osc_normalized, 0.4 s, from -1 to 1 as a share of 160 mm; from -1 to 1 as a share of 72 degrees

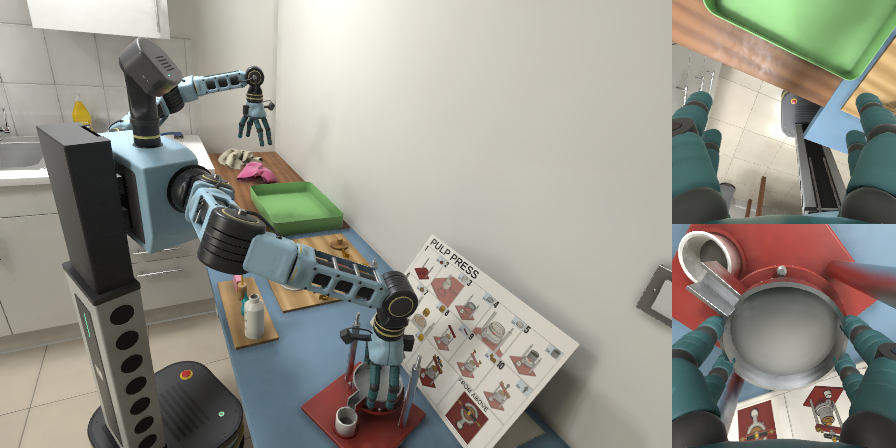R 162 -692 877, 0 0 -100, 76 66 0, 91, tips 19 -54 132, 19 53 131, -19 53 131, -19 -53 131. L 536 199 1132, 0 0 -100, 0 -100 0, 112, tips 19 66 131, 19 -66 131, -19 -66 131, -19 66 131. Base. Camera -354 -947 1508, 70 56 -45, 66 -75 10

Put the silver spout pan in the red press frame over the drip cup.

[0.000, 0.000, 0.000, 0.000, 0.000, 0.000, -0.83, 0.001, -0.138, -0.011, 0.000, 0.211, -0.006, 0.000, 0.206, -0.004, 0.000, -0.230, 0.000, 0.000, 0.000, 0.000, 0.000, 0.000, 0.000, -1.00, 0.000, 0.000, 0.000, 0.000, 0.000, 0.000, 0.000, 0.000, 0.000, 0.000, 0.000, 0.000, 0.000, 0.000, 0.000]
